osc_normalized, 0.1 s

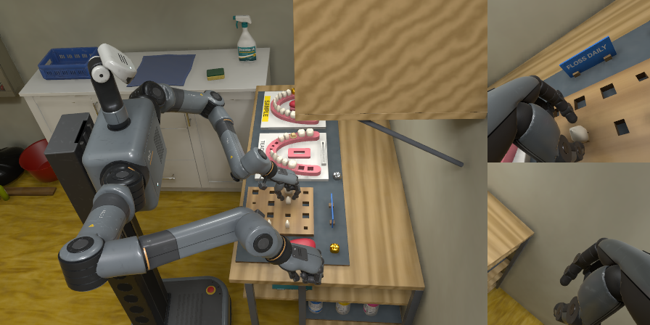R 540 -429 330, 0 -1 -100, 100 -1 0, 13, tips 17 26 123, 25 66 125, 6 44 75, -13 40 67. L 535 76 60, 1 -1 -100, -99 -17 -1, 15, tips 17 -24 123, 25 -66 124, 6 -44 75, -13 -40 67. Camera 473 -1008 1270, -6 73 -69, 100 -1 -9

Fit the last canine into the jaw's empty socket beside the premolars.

[0.000, 0.000, 0.000, 0.000, 0.000, 0.000, 0.73, 0.000, 0.000, 0.000, 0.000, 0.000, 0.000, 0.000, 0.000, 0.000, 0.000, 0.000, 0.000, 0.001, 0.000, -0.014, 0.000, 0.000, 0.000, 0.77, 0.000, 0.000, 0.000, 0.000, 0.000, 0.000, 0.000, 0.000, 0.000, 0.000, 0.000, 0.000]
